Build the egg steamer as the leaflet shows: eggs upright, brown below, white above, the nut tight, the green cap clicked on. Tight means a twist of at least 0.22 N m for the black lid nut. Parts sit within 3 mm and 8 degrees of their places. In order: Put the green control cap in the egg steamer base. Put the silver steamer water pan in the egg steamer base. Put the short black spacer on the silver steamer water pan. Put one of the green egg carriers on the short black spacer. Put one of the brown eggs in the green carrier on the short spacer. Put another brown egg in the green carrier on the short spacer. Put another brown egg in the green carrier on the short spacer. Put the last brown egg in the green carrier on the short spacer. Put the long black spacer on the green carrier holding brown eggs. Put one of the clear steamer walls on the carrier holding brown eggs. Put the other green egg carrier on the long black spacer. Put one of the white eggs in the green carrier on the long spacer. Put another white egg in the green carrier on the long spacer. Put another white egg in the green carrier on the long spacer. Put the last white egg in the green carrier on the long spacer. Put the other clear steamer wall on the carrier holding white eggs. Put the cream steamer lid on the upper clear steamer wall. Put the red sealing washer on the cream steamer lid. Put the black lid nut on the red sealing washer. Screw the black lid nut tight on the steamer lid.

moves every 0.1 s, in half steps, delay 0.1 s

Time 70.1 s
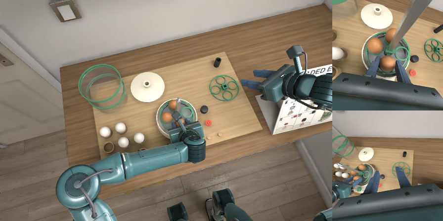C569 R563635330456570556579500561044e657603273 L511680309486578561596496527042e450614250

hold
hold
L500502500498498499515
L500502500498498499513
L500500500500500500500
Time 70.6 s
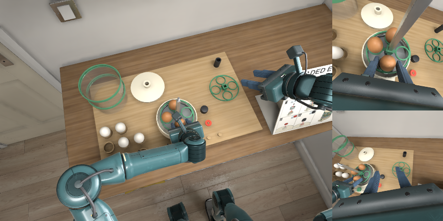C569 R563635330456570556579500561044e657603273 L511680309486578561596496528053e451615250

hold
hold
hold
L503478486
L501454471
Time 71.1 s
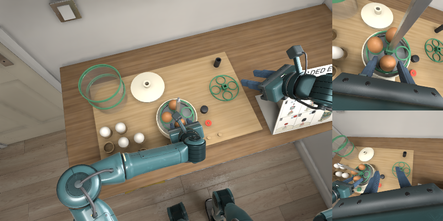C569 R563635330456570556579500561044e657603273 L511680309486578561596496527055e451615250

L484444453496494501500
L458452444490486499500e463462464
L429480447485478495500e450480454
L405510455481474494500e441502444
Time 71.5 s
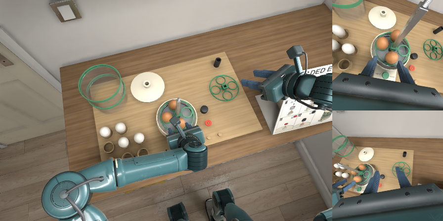C569 R563635330456570556579500561044e657603273 L508670300484580558595496532055e446608246

L395526460477472492500e435512436
L395526460478472490500e441512431
L396524458480472491500e443512426
L396524458482472492500e448512423
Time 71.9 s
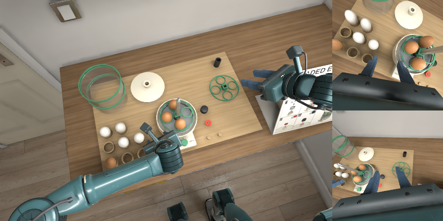C569 R563635330456570556579500561044e657603273 L487674291479588542587497550055e433609232

L397524461482470490500
L399524462481470487500
L399524462482472485500
L401524462484472486500
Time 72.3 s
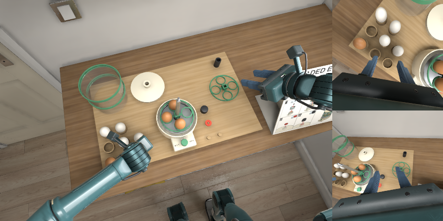C569 R563635330456570556579500561044e657603273 L465679283479595525574498567055e423613216

L408522465486474487500
L422518469489478490500
L444512479492484493500
L465508486493490496500
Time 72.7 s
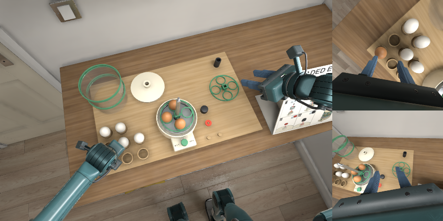C569 R563635330456570556579500561044e657603273 L444684275486598511559499581055e418617200

L481504494497494497500
hold
hold
hold
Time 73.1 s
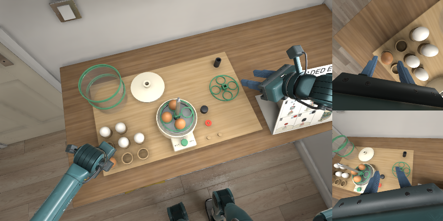C569 R563635330456570556579500561044e657603273 L440684273488599508556500583055e418618199

hold
L504518499e502496507
L507536498
L505548497
L503548499
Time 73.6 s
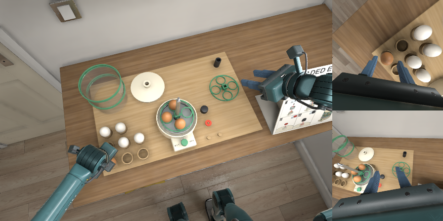C569 R563635330456570556579500561044e657603273 L441688273488599508556500583055e418618200

L500540500
L500526500
L500514500
hold
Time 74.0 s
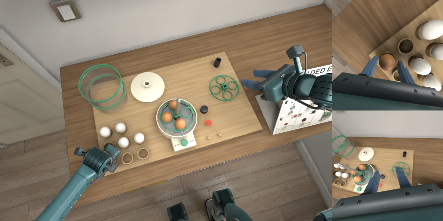C569 R563635330456570556579500561044e657603273 L441696273488599508556500583055e418620202

hold
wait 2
L500498500500500500496
hold
L500500500500500500496
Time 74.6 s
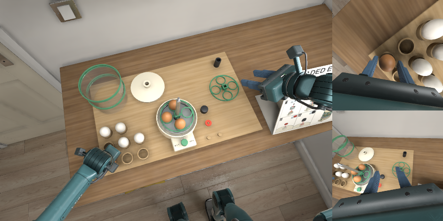C569 R563635330456570556579500561044e657603273 L441697273488599509556500583051e418620202

L500500500500500500496
L500500500500500500496
L500500500500500500496
L500500500500500500496
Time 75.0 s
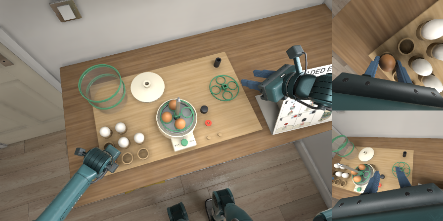C569 R563635330456570556579500561044e657603273 L441697273488599508556500583043e418620202

L500500500500500500496
hold
L502500501500500500496
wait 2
L502472501
L503444503
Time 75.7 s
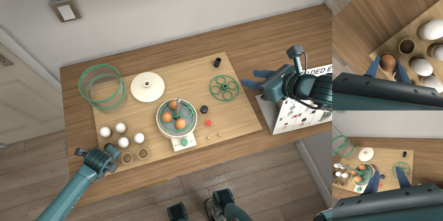C569 R563635330456570556579500561044e657603273 L441697273487599508556500583042e418620202

L517420512500494500500
L537410523500488500500
L554410533499484502500e515462549
L562418540500480500500e523456563
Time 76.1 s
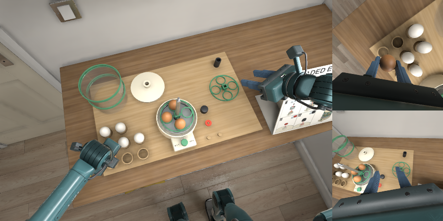C569 R563635330456570556579500561044e657603273 L446679276487599508551500586042e419616203

L566420541500480500500
L566420541500480500500
L566420541500478500500
L568422542500478500500
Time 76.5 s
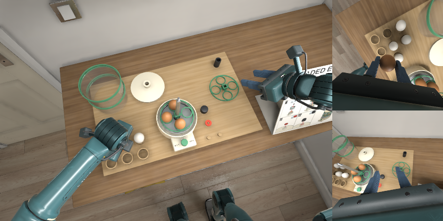C569 R563635330456570556579500561044e657603273 L460662285486599506538499593042e424607217

L569422545500480500500
L571424545500480500500
L573430546500478500500
L576436549500478500500
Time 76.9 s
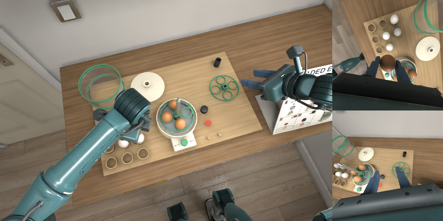C569 R563635330456570556579500561044e657603273 L475646294485599504523500597042e435599230

L582444551500480500500
L586452552500480500500
L589458555502478501500
L590462558503478499500
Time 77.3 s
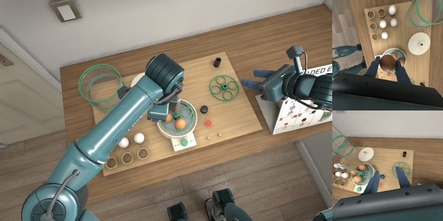C569 R563635330456570556579500561044e657603273 L493635305485599501507500600042e451592244

L592472559503478499500
L589486555500476500500
L576524549500472500500
L559564539502470501500
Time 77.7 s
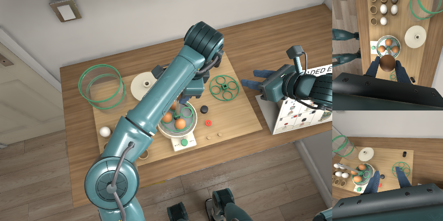C569 R563635330456570556579500561044e657603273 L512630316486599498489501599042e475590255

L531596521502472501500
L510610508502476501500
L500614500501480498500
L498612499501480498500
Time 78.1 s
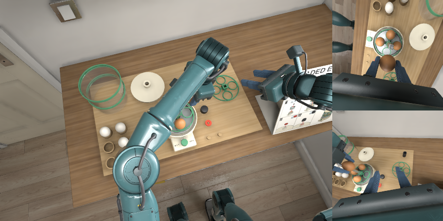C569 R563635330456570556579500561044e657603273 L518651320486599496470499596042e483599260

L500602500500482500500
L500588500500484500500
L500564500500488500500
L500542500500492500500
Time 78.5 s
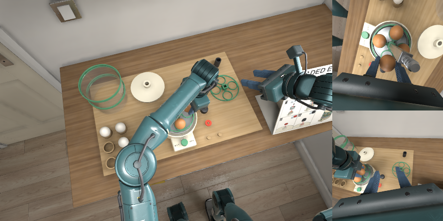C569 R563635330456570556579500561044e657603273 L518671320487599495459500591042e481609262

L500520500500496500500
hold
hold
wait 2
L500520500
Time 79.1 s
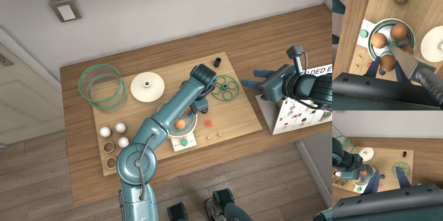C569 R563635330456570556579500561044e657603273 L518675320487599494456500590042e481612262

L501536498
L501538498
L500524500503500499500
hold
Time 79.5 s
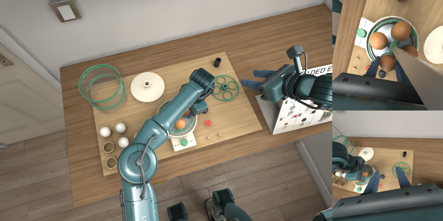C569 R563635330456570556579500561044e657603273 L518680320487599494456500590042e481615263

hold
L500502500
hold
hold
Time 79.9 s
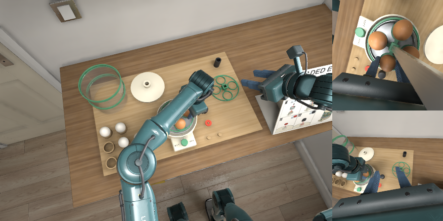C569 R563635330456570556579500561044e657603273 L519681320488599495456499590042e480616263

L500502500500500500514
L500502500500500500513
hold
hold
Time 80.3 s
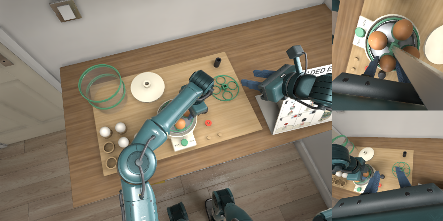C569 R563635330456570556579500561044e657603273 L518682320487599495456499590052e480616263

hold
hold
R499518523500506500500 L500472500
R497538546500514500500e478500520 L498442499
R494560568500522500500e466504533 L487414496499502502500
